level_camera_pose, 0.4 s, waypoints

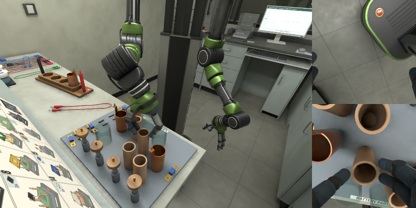R -20 375 390, 0 100 0, -94 0 35, 39, tips 0 -28 146, 12 28 147, -12 28 147. L 366 663 662, -5 99 14, -42 -15 90, 126, tips 0 75 145, 12 -74 147, -12 -74 147. Base. Camera 1337, 3 56 83, 100 -6 0
R495594347500600500406500535039t500500500i500500500m500500500 L592666416495599514458485590126t500500500i500500500m500500500 B500500500

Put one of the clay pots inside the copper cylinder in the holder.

R495595347500600500406500535018t500511497i500491498m500492499
